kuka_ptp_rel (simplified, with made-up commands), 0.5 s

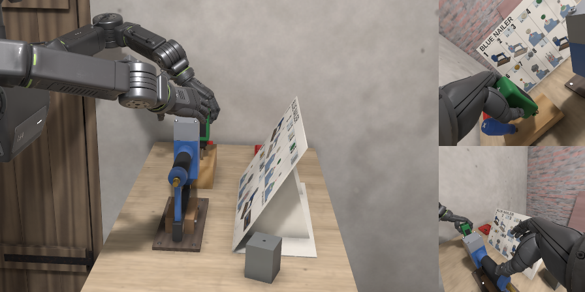R joints 145 52 -147 107 -2 29 163, 507 -133 1127, -19 71 -68, 91 38 14, 68, tips 13 -1 104, 18 80 105, 4 80 105, -10 80 102, -24 81 89. L joints 122 68 -122 119 71 -55 54, 515 264 993, 1 -4 -100, -100 8 -1, 36, tips 14 -17 104, 17 -66 106, 4 -65 105, -11 -57 102, -23 -61 92. Torso joints 680. Base. Camera 661 -1251 1463, -6 94 -34, 100 7 2

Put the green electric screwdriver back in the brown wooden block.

R: GRIP(68.5)
L: PTP_REL {A1 -1.13, A2 0.02, A3 0.42, A4 -0.05, A5 -0.72, A6 0.05, A7 0.33}
L: GRIP(21.1)
L: SET_middle({middle_x 0.1, middle_y -1.0, middle_z 1.1})
L: SET_ring({ring_x -0.2, ring_y -0.8, ring_z -0.1})
